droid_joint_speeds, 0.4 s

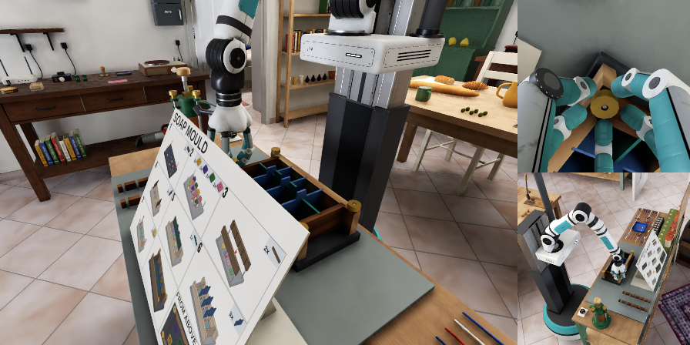R joints -13 45 110 0 25 -144, 534 108 112, 0 0 -100, -92 38 0, 34, tips 0 -25 147, 24 -8 146, 15 20 147, -15 20 147, -24 -8 147. Torso joints 781. Base. Camera 782 674 441, -43 -74 -52, -86 50 0

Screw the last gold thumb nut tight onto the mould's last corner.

[0.00, 0.00, 0.00, -0.01, 0.00, 0.04, 0.84, 0.000, 0.011, -0.001, -0.016, 0.005, 0.001, -0.008, -0.010, 0.000, 0.008, -0.010, 0.000, 0.015, 0.005, 0.000, 0.000, 0.000, 0.000, 0.000]
